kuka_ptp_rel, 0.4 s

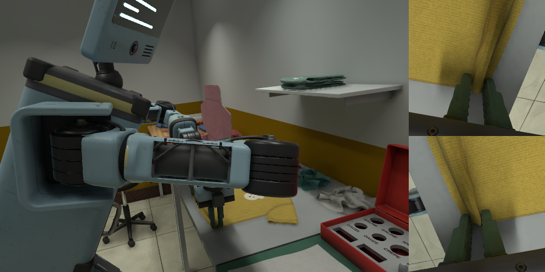R joints 110 25 -105 121 74 -77 9, 358 -67 15, -1 1 -100, 100 -2 -1, 14. L joints 110 46 -107 130 71 -77 -4, 358 177 15, -1 0 -100, -100 1 1, 16. Torso joints 395. Base. Camera 156 -747 466, 26 94 -24, 95 -29 -10

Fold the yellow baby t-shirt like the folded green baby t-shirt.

R: PTP_REL {A1 0.06, A2 -0.23, A3 0.10, A4 -1.16, A5 0.56, A6 -0.15, A7 -1.03}
R: GRIP(5.8)
L: PTP_REL {A1 0.12, A2 -0.38, A3 0.22, A4 -1.10, A5 0.58, A6 -0.07, A7 -0.86}
L: GRIP(5.5)
